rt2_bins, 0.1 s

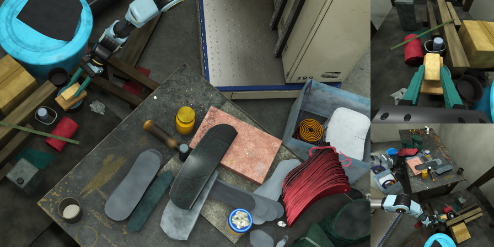R 463 -826 110, 51 -61 -61, -77 -64 0, 34. Camera 1370 -569 1938, -38 8 -92, 6 100 6

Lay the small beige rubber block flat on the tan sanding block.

0 128 127 125 128 128 128 253
